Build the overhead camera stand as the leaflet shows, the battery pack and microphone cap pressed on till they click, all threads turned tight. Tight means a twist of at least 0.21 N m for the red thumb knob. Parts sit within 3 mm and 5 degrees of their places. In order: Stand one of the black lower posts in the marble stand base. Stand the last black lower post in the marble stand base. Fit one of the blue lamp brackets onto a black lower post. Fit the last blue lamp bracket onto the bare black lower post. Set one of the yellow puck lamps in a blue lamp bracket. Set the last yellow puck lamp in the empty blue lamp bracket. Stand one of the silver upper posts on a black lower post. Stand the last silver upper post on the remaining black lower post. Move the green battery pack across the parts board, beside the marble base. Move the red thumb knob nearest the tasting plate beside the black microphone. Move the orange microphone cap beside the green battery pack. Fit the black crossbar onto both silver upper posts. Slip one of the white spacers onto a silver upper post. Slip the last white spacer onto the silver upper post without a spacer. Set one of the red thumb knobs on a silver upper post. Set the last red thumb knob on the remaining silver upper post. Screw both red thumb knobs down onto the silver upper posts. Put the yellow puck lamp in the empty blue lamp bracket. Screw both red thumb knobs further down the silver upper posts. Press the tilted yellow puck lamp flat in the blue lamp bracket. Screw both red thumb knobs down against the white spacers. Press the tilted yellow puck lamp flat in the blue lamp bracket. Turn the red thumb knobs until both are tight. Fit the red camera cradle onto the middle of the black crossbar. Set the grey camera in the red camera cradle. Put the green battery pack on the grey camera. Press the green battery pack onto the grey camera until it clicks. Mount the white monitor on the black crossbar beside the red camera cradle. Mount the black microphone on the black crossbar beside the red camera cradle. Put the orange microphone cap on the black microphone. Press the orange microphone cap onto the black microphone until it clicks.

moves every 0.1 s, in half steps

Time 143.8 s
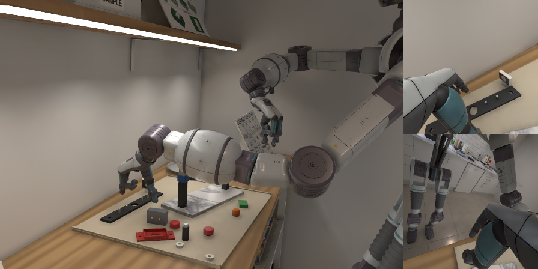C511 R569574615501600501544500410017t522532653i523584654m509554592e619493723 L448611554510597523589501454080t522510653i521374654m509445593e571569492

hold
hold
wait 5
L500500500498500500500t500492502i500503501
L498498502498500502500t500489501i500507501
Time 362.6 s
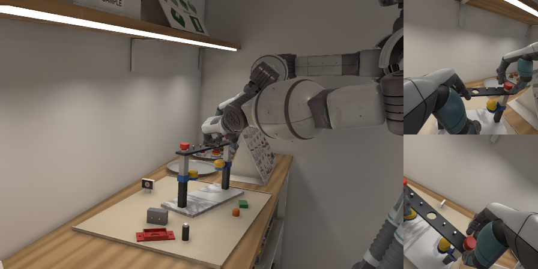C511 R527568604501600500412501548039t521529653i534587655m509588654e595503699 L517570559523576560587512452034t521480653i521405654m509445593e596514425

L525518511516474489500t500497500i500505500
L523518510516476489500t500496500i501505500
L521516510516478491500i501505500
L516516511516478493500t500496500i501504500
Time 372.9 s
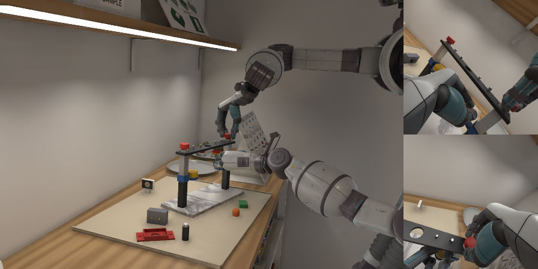C511 R527568604500600499440501580023t521536653i534578654m509580654e587493687 L521589594468526591594502533000t522454653i524429655m508446593e637596468

R500504500
Rt500499500i500502500m500501500
Rt500499500i500502500m500501500
Rt500497500i500504500m500504500
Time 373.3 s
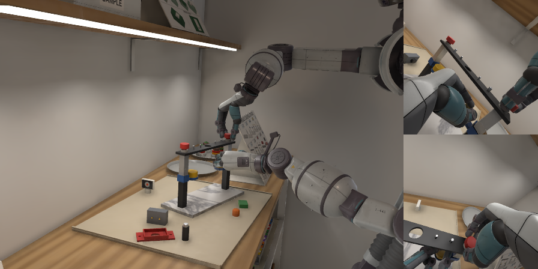C511 R527568604500600500440501580026t521535653i534580654m509581654e586493687 L521589595468526591594502533000t522455653i524429655m508446593e637596468

Rt500493499i500506500m500506500
Rt500494500i500506501 Lt499500500
Rm500503501
Lt500499500
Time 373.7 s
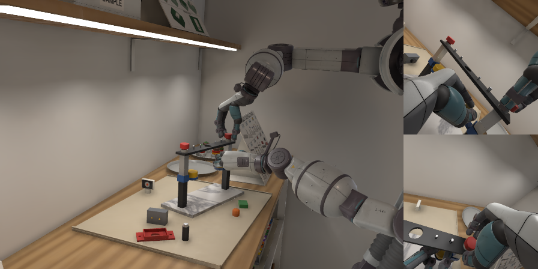C511 R527568604500600500440501580040t521528653i534587655m509588655e586493687 L521589594468526591594502533000t521454653i524429655m508446593e637596468

Ri500501500
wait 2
Rt501501500
R500500500500498500500
R500500500500484500500
R500500502500466500500
R502500502500442500500e532480548 Lt499500500
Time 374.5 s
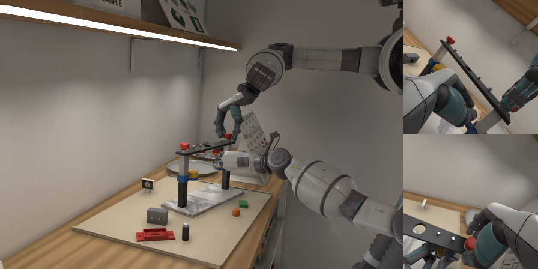C511 R527568604501600500431501572039t521528653i534588655m509588655e588492690 L521589594468526591594502533000t522454653i524429655m508446593e637596468

R502498502500420500500
R500494502498408500500e557478577
R502496502498406502500t500501500i500498500m500498500
R500494502498406502500t500505500i500494500m500495500e562486574 Lt500501500
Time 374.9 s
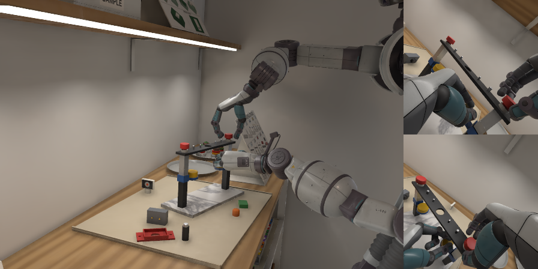C511 R527568604501600501402501519038t521529653i534587655m509587655e598488703 L521589594468526591594502533000t521454653i524429655m508446593e637596468

R500494502498408502500t500508500m500495500
R498494502496428501500t500504500i500494500m500495500e543486542
R500498502496454499500t500504500i500495500m500495500
R498498500496488499500t500500499i500499500m500499500
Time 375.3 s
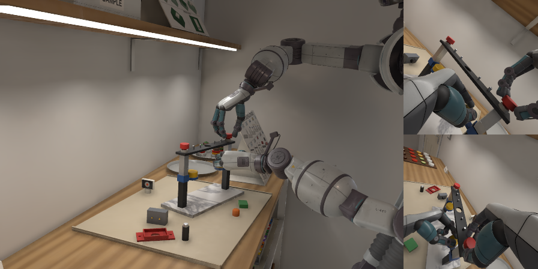C511 R527567604501600501406501467026t522534653i534580655m509581655e606485712 L521589595468526591594502533000t521454653i524429655m508446593e637596468

R498502500498518500500t500505499i499499499m500499499
R500502500498540500500t501509498i499497499m500497498
R500500500500556500500t501510498i499496499m500496498e474506475
R500502500500568500500t501510498i499494499m500495499
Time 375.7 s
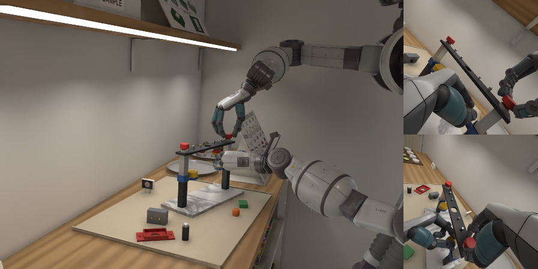C511 R527567604501600499400501491023t521536653i533579654m509581654e604487709 L521589595468526591594502533000t522454653i524429655m508446593e637596468

R500502498502578500500m500495499e451506446
R500504498502584498500t501510498
R498504498502588498500e441512424
R498504500502592498500
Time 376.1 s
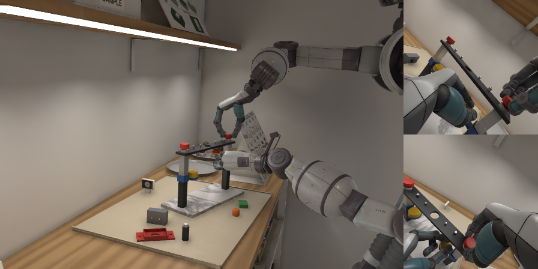C511 R527567604501600498412501548023t521536653i533579655m509580654e594490698 L521589594467526591594502533000t522454653i524429655m508446593e637596468

R500504500504592499500e446514417 Lt499500500
R500506498505588497500e449474413
R500506498504582499500e454452416
R500506500502574498500e464458428
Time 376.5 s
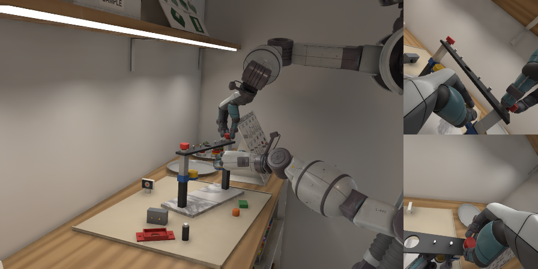C511 R527567604500600499458501591022t520536653i533578655m509580654e584486682 L521589595467526591594502533000t521454653i524429655m508446593e637596469

R500506500502564498500e474472442
R498506502502550498500t503510497e482472452
R500508502502536498500t503508499i500496499m500497499e487474461
R500506500500520498500t501502500i500499500m500499500e492482476
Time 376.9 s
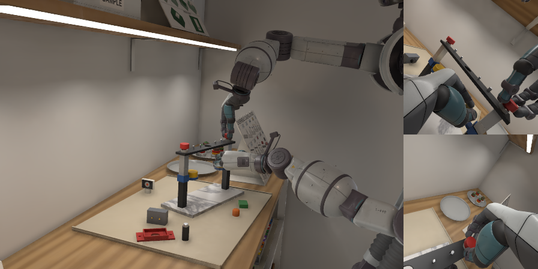C511 R527568604500600500494500600022t520536653i533578655m509580654e580480672 L521589595468526591594502533000t521454653i524429655m508446593e637596468

Rt500499500i500501500m500501500
hold
Rt500499500i500501500m500501500
Rt500499500i500501500m500501500
